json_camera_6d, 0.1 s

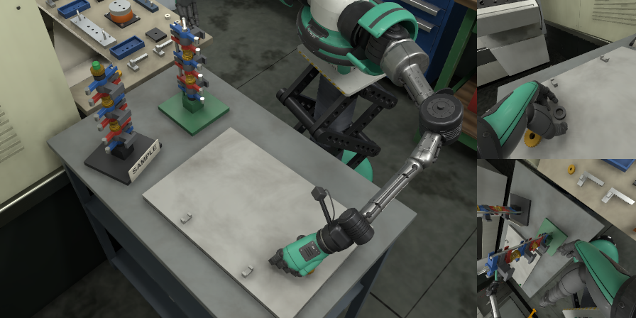R -133 -449 1443, 51 76 -41, -41 63 65, 96, tips 15 -12 123, 21 106 124, 4 106 125, -13 107 122, -28 104 102. L 110 233 1153, -26 26 93, 81 -47 36, 30, tips 15 -16 124, 15 -77 126, 7 -44 74, -10 -40 66, -21 -40 59. Base. Camera 1079, -1 -63 -77
{"right": {"position": [-0.133, -0.449, 1.443], "rotation": [-0.751, 0.168, -0.638, -0.414, 0.633, 0.654], "gripper": 0.096, "thumb": [0.015, -0.012, 0.123], "index": [0.021, 0.106, 0.124], "middle": [0.004, 0.106, 0.125], "ring": [-0.013, 0.107, 0.122], "little": [-0.028, 0.104, 0.102]}, "left": {"position": [0.110, 0.233, 1.153], "rotation": [-0.530, -0.843, 0.090, 0.806, -0.469, 0.360], "gripper": 0.030, "thumb": [0.015, -0.016, 0.124], "index": [0.015, -0.077, 0.126], "middle": [0.007, -0.044, 0.074], "ring": [-0.010, -0.040, 0.066], "little": [-0.021, -0.040, 0.059]}, "base": [0.000, 0.000, 0.000]}

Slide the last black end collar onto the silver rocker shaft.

{"right": {"position": [-0.133, -0.449, 1.444], "rotation": [-0.751, 0.168, -0.638, -0.414, 0.634, 0.653], "gripper": 0.096, "thumb": [0.015, -0.012, 0.123], "index": [0.021, 0.106, 0.124], "middle": [0.004, 0.106, 0.125], "ring": [-0.013, 0.107, 0.122], "little": [-0.028, 0.104, 0.102]}, "left": {"position": [0.110, 0.236, 1.157], "rotation": [-0.531, -0.842, 0.090, 0.805, -0.469, 0.364], "gripper": 0.030, "thumb": [0.015, -0.016, 0.124], "index": [0.015, -0.077, 0.126], "middle": [0.007, -0.044, 0.074], "ring": [-0.010, -0.040, 0.066], "little": [-0.022, -0.039, 0.059]}, "base": [0.000, 0.000, 0.000]}
